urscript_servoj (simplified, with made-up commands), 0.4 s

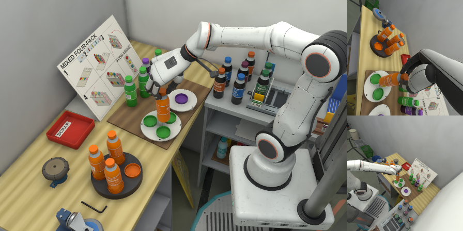R joints 46 -13 129 32 53 -122, 452 -238 256, 16 -28 -95, 88 47 1, 21, tips 22 46 177, 34 87 178, 9 89 179, -15 61 79, -31 59 72. Torso joints 528. Camera 360 670 1125, 4 -67 -74, -100 -6 0
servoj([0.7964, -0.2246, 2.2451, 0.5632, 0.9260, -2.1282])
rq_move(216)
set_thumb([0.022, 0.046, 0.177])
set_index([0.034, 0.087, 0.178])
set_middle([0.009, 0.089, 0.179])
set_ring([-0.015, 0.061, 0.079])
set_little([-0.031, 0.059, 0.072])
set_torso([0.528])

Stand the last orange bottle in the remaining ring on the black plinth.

servoj([0.5876, -0.2254, 2.2426, 0.5767, 0.9401, -2.1260])
rq_move(243)
set_thumb([0.023, 0.073, 0.168])
set_index([0.032, 0.076, 0.174])
set_middle([0.009, 0.074, 0.172])
set_ring([-0.015, 0.062, 0.079])
